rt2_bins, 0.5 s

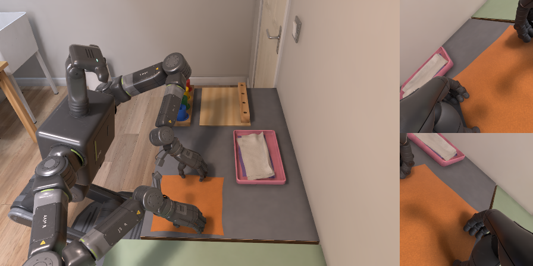R 492 -233 15, 1 3 -100, 98 19 1, 56, tips 14 11 124, 21 82 125, 4 82 125, -13 82 122, -28 85 109. L 475 -27 15, 1 1 -100, -100 5 -1, 56, tips 15 -11 124, 21 -82 126, 4 -83 125, -12 -83 122, -28 -85 109. Base. Camera 633 -726 891, -12 73 -67, 99 14 -4

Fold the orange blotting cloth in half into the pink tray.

0 128 128 128 128 128 128 160 129 140 127 128 122 128 128 125 128 128 123 128 128 123 128 128 128 128 128 128 128 169 129 113 126 128 136 127 128 132 127 128 134 128 128 132 128 128 128 128
